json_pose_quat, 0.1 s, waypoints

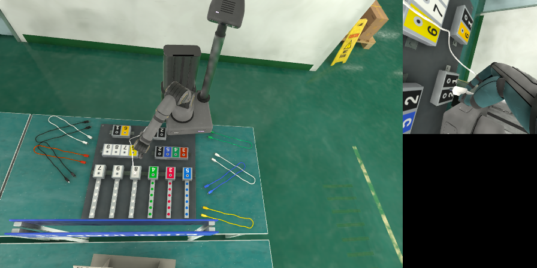R 224 -201 146, -26 59 -76, -81 -56 -15, 2, tips 14 29 104, 13 50 105, 6 37 53. Base. Camera 835 -176 1366, -44 20 -88, 14 98 15
{"arm": {"position": [0.224, -0.201, 0.146], "rotation": [0.220, -0.843, 0.414, 0.263], "gripper": 0.002, "thumb": [0.014, 0.029, 0.104], "index": [0.013, 0.050, 0.105], "middle": [0.006, 0.037, 0.053]}, "base": [0.000, 0.000, 0.000]}

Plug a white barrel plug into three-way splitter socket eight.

{"arm": {"position": [0.212, -0.219, 0.145], "rotation": [0.178, -0.810, 0.483, 0.280], "gripper": 0.000, "thumb": [0.014, 0.037, 0.102], "index": [0.014, 0.043, 0.103]}, "base": [-0.001, -0.001, 0.000]}
